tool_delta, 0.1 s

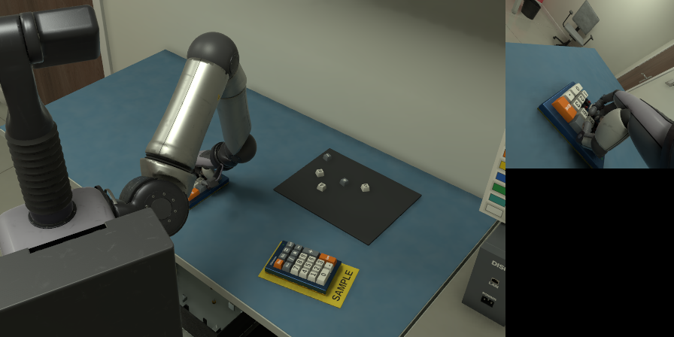R -120 959 1143, -11 99 10, -76 -14 63, 7, tips 14 26 87, 15 55 91, 6 37 62, -8 34 55. Base. Camera 1787, 1 62 78, 100 -1 0

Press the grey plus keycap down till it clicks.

R500499509500500500502t502497505i499499500m500500500r500500500 B500500500
